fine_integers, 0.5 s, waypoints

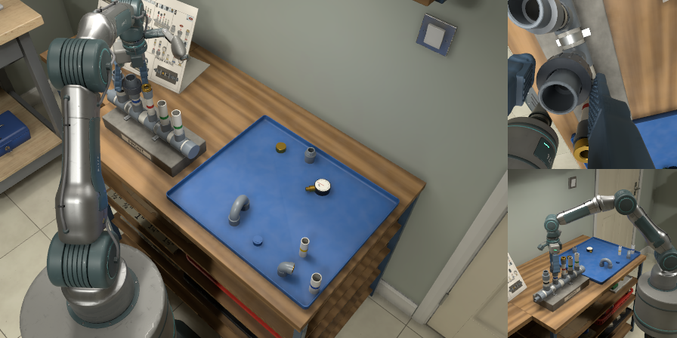R 525 388 195, -1 0 -100, 81 -58 -1, 62. Base. Camera -138 -607 1209, 48 40 -78, 65 -76 1
52513,38819,19518,-27925,-14308,91,6244,0,0,0

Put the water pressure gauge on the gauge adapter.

51170,39777,25118,-27948,-14293,12,2544,-13,71,-2
